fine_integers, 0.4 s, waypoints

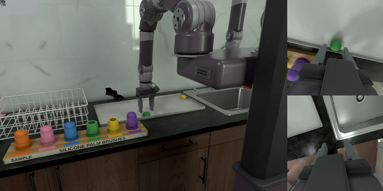R 333 -217 199, 12 -2 -99, -10 -99 0, 56. L 424 215 49, 0 0 -100, 8 -100 0, 54. Base. Camera -492 553 451, 89 -32 -31, -34 -94 -2
33252,-21711,19930,31214,-1632,1968,5575,42446,21478,4937,-31385,-1222,63,5426,0,0,0

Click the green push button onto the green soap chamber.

33298,-21725,19902,31222,-1633,1977,5575,42556,21309,2736,-31394,-1080,55,5426,7,7,1
